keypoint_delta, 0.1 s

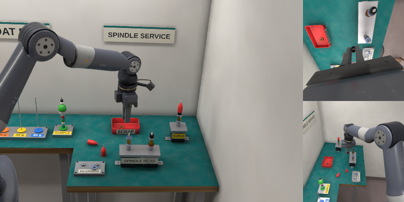R -52 748 1243, -1 100 0, 32 1 -95, 15. Base. Camera 921, 3 48 88, 100 -6 0

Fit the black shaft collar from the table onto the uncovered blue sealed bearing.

R510483464505500485496499513 B500500500
